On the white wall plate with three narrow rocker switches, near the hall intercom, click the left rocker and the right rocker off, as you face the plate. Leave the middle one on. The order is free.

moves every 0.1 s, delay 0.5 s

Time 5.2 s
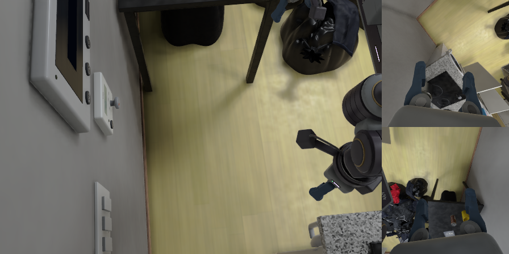C571 R560688382500600499410499456072e597637429 L565676284497600502571501571072e614633319

hold
B505500500
B517500500
B533500500
B547500500
B554500500
B554500500
B546500500
B533500500
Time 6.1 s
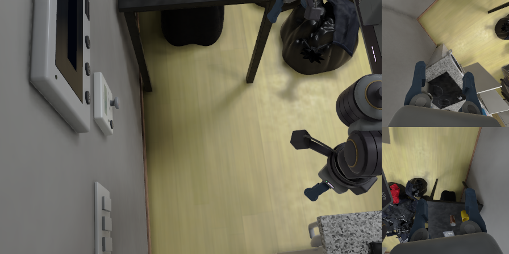C571 R554688382500600499410499456072e590637428 L559676284497600502571501571072e607633319

B516500500
hold
hold
hold
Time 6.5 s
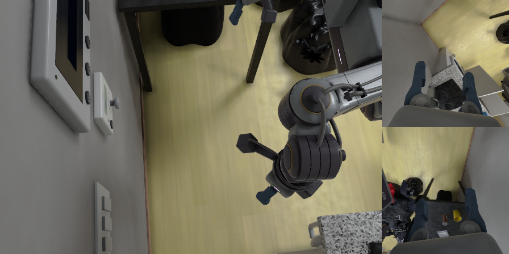C571 R532688380499600499410499456072e569637427 L537676283497600502571501571072e586633317

hold
hold
L494502498501498502460
L487506496502496505460
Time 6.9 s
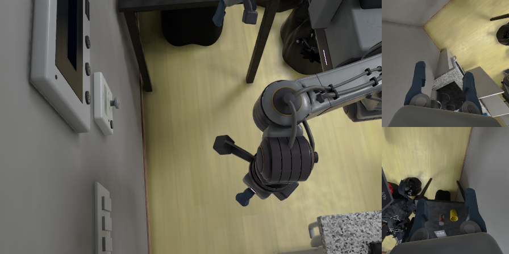C571 R528688380500600499410499456072e565637427 L533676282497600502571501571072e582633317

L477512492504493510460
L470518489505491514460e508519445
L465523487506489518460e511527433
L463526486507487520460e514536431
L463528485507486521460e516541435
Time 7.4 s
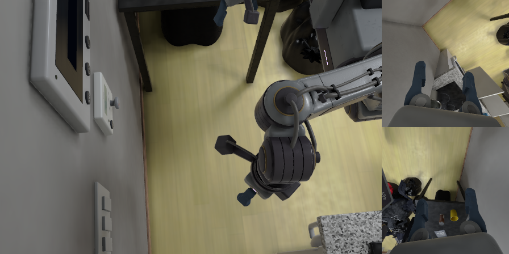C571 R528688380500600499410499456072e565637427 L533676282496600503570501571071e582634316

L463529485507485521465e516544442
L463530485507485522500
L463532485507485522500
L464533485507486522500
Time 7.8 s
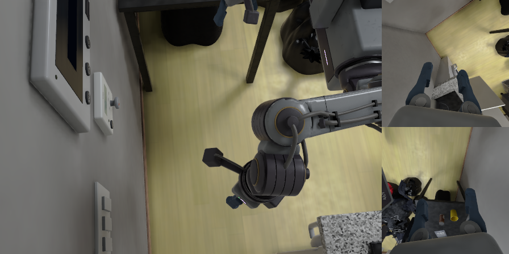C571 R528688380500600499410499456072e565637427 L523682279482598507563506577039e584640298

L464533486508486522500e509554464
L465533486508486522500e507557468
L466534486508486522500e506560472
L466534485507485521500e505557478
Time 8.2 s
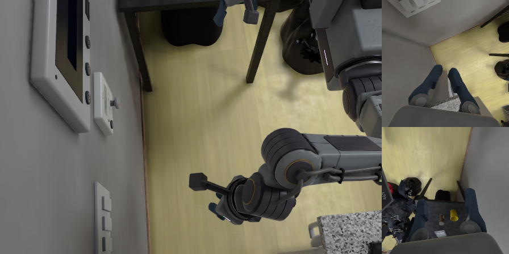C571 R528688380500600499410499456072e565637427 L512691275461592510549511587003e588653282

L466534485507485521500e504551484
L466533485507485521500
L466532485507485521500
L465531486507486521500
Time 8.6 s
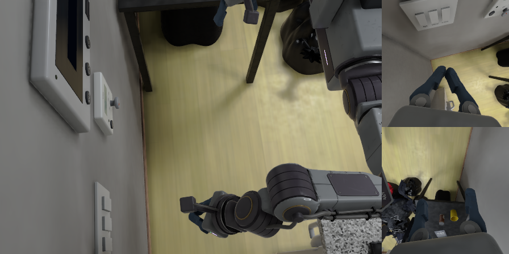C571 R528688380500600499410499456072e565637427 L501702270441580510533513594000e590669271

L464529487507486521500
L465526489507487520500
L468522492506488518500
L474516495504491514500
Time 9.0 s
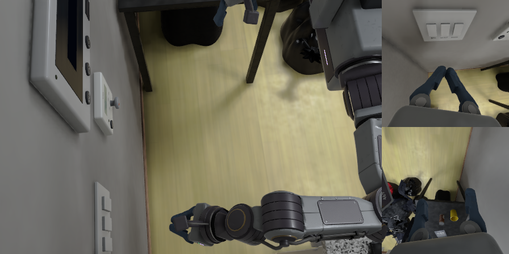C571 R528688380500600499410499456072e565637427 L490712266424565505516510598000e590683267

L481511497503494511500
L488506499
hold
hold
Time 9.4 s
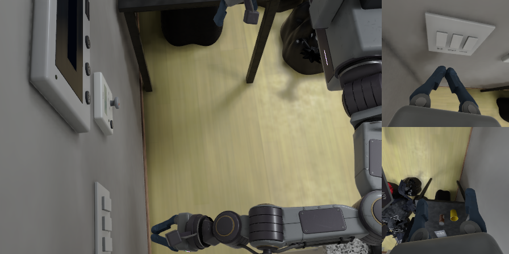C571 R528688380500600499410499456072e565637427 L479721262412548498500504600000e586686267

hold
hold
L495503499
L488505497
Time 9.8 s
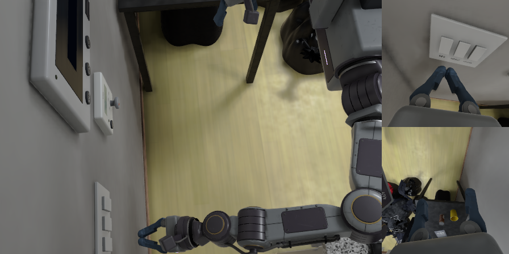C571 R528688380500600499410499456072e565637427 L473725261408538493493500600000e582686268

L479508494
L471510492
L468510493
L468508495
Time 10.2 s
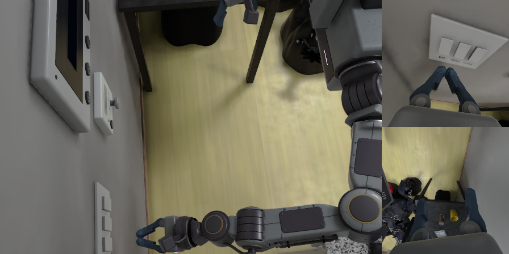C571 R528688380500600499410499456072e565637427 L473725261408537493493500600000e582686268

L473505497
L478502498
L484501499
L488500499
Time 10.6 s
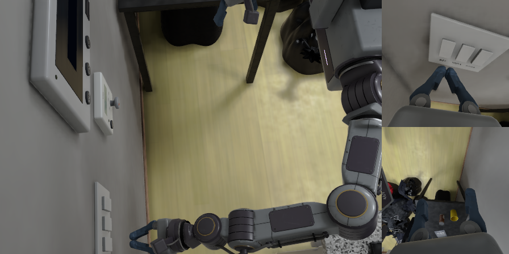C571 R528688380500600499410499456072e565637427 L466727259408538493493500600000e573686272

L494499500
L500499500
L507499503
L515499508
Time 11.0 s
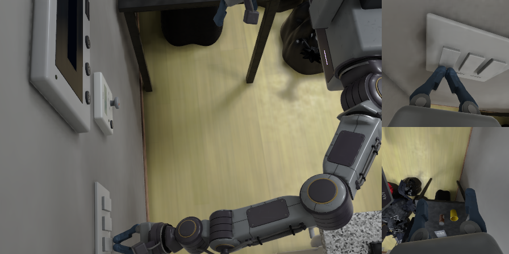C571 R528688380500600499410499456072e565637427 L458729259408538494493500600000e564687276

L519500519
L519501529
L511501541
L503500547
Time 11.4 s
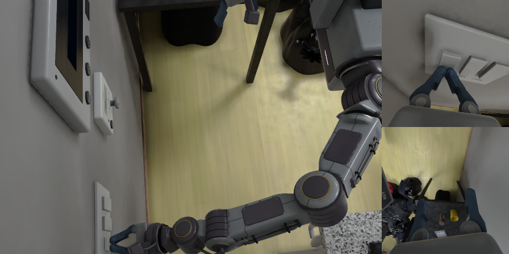C571 R528688380500600499410499456072e565637427 L457729258408538493493500600000e564687276

L495500546
L489499539500500500500
L485500527
L483500517
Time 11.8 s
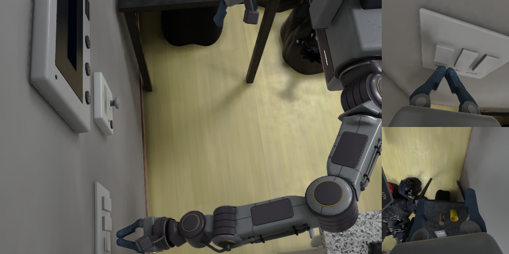C571 R528688380500600499410499456072e565637427 L462729264408537493493500600000e570685273

L483500508
L484500502
L486500500
L489500500
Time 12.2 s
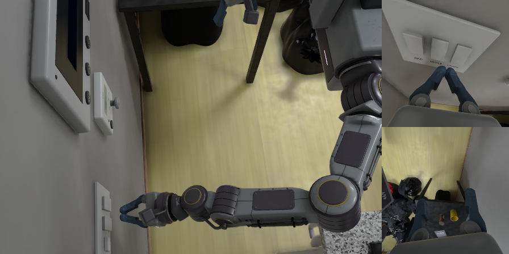C571 R528688380500600499410499456072e565637427 L461729277408537493492500600000e567683275

L495499500
L501499500
L511497500
L523495500500500500540
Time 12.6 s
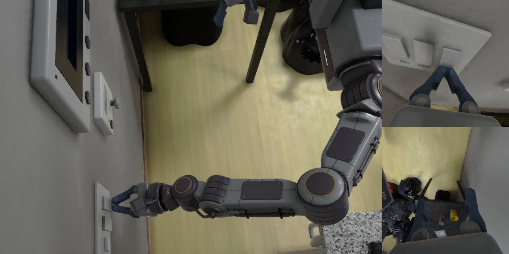C571 R528688380500600499410499456072e565637427 L456729280408538493492500600000e562683278

L539489497500500500540
L549481495500500500540
L552472492500500500540
L550468490500500500540
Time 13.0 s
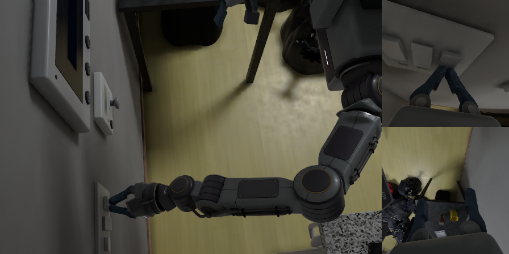C571 R528688380500600499410499456072e565637427 L456729280408538493492500600000e563683278

L541470491501501500540
L531475493501501500540
L519484496500501500535
hold
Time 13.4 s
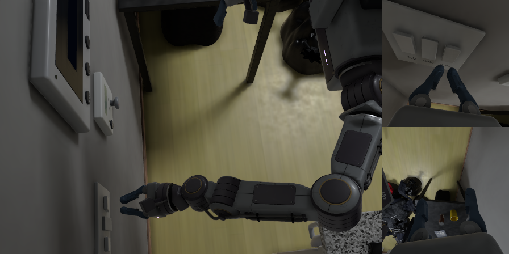C571 R528688380500600499410499456072e565637427 L467725279408537492492500600015e576683271

hold
L501499499
hold
hold
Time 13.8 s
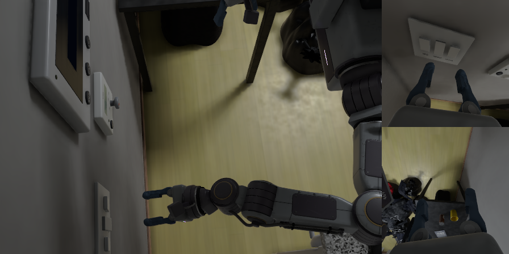C571 R528688380500600499410499456072e565637427 L479716276407537493492500600050e590688267

hold
hold
hold
hold
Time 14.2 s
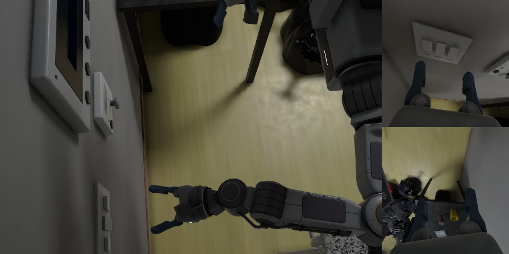C571 R528688380500600499410499456072e565637427 L481715276408537493492500600072e591688266

hold
hold
hold
hold
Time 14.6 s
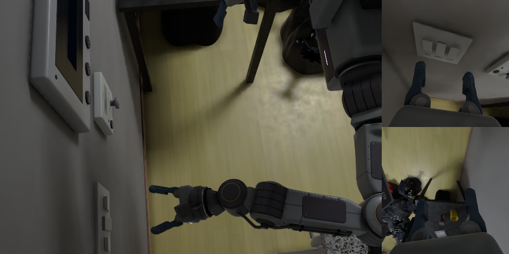C571 R528688380500600499410499456072e565637427 L481715275408537493492500600072e591689266

hold
hold
hold
hold
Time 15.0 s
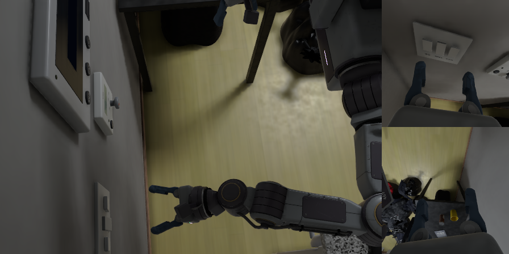C571 R528688380500600499410499456072e565637427 L481715275408537493492500600072e591689266

done
